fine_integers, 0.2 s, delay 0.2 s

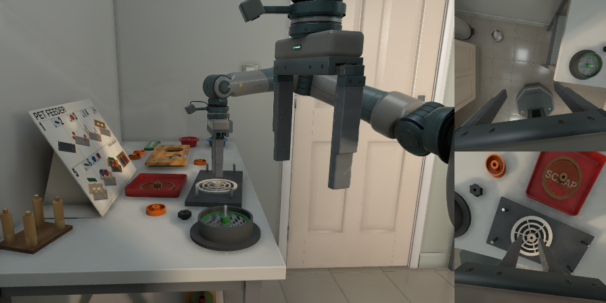R 499 -593 71, 0 1 -100, -15 -99 -1, 42. L 562 -12 248, 0 0 -100, 0 -100 0, 128. Camera 816 370 366, -33 -92 -22, -94 34 1
49931,-59307,7052,-31253,2295,-56,4230,56186,-1189,24793,-31398,-13,34,12800

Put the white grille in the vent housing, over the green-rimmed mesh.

49957,-59440,5958,-31277,2340,-26,4230,56160,-1163,24815,-31411,-14,19,12800
